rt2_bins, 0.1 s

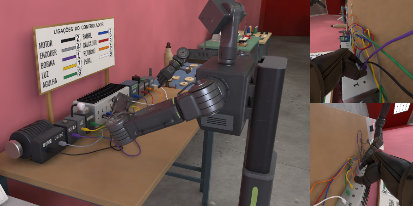R 450 -369 170, 58 5 -81, -9 100 0, 14, tips 12 21 104, 13 58 105, 6 36 62, -8 34 55, -18 33 50. L 595 -105 55, 71 -2 -71, 1 100 -2, 2, tips 12 -29 104, 14 -50 105, 6 -37 53, -8 -36 47, -19 -35 43. Base. Camera -153 1185 652, 36 -87 -33, -92 -38 2

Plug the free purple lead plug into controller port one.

0 128 128 128 128 128 128 210 128 128 128 128 128 128 128 128 128 128 128 128 128 128 128 128 128 128 128 128 128 255 128 128 128 128 128 128 128 128 128 128 128 128 128 128 128 128 128 128
